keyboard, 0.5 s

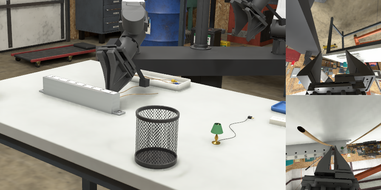R -70 361 1163, -42 56 -72, 78 -18 -60, 8. L 358 279 1645, -61 78 -11, 33 13 -94, 75. Camera 389, 1 30 96, 100 -3 0

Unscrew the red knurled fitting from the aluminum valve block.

R> d6 f2 s1 z12
